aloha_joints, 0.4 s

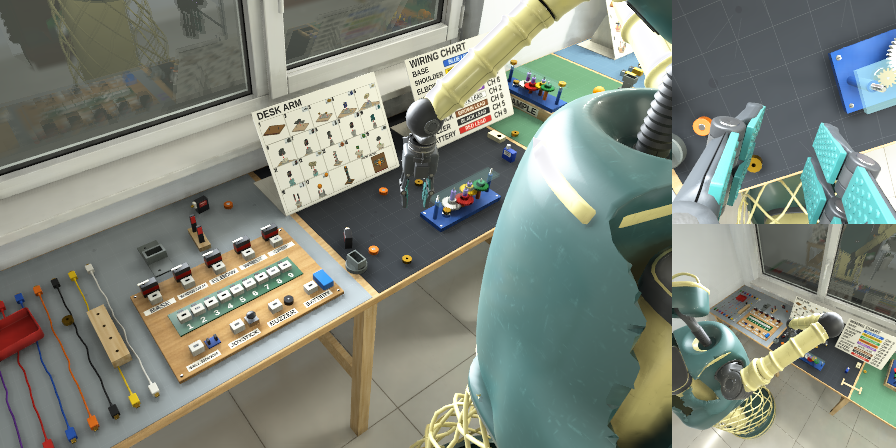R joints 116 15 43 116 -80 -46 -74, 603 12 141, 1 0 -100, -34 -94 0, 42. Torso joints 704. Base. Camera -362 565 1017, 71 -25 -66, -33 -94 0
[2.032, 0.258, 0.758, 2.022, -1.391, -0.795, -1.288, 0.38, 0.704, 0.000, 0.000, 0.000]

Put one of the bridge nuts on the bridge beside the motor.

[1.991, 0.148, 0.769, 2.101, -1.512, -0.745, -1.274, 0.38, 0.705, 0.000, 0.000, 0.000]
